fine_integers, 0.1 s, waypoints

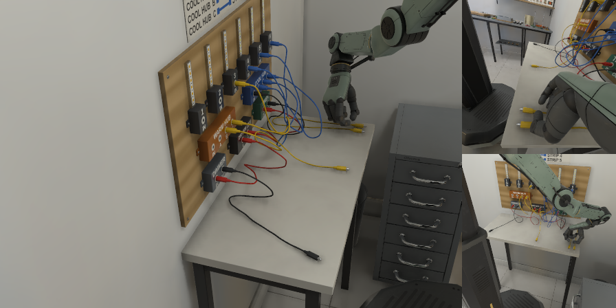R 465 -160 25, -40 -3 -91, -7 100 0, 7, tips 22 37 128, 24 75 131, 8 52 89, -14 48 80. Base. Camera -223 1052 780, 61 -59 -53, -72 -69 -6
46482,-16021,2540,979,-27226,214,728,2172,3741,12826,2356,7538,13055,813,5221,8939,-1354,4820,7989,0,0,0

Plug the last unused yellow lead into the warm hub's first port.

44499,-15631,776,945,-27140,209,723,2111,3653,12852,2363,7584,13043,807,5299,8858,-1355,4811,7928,-20,0,-6
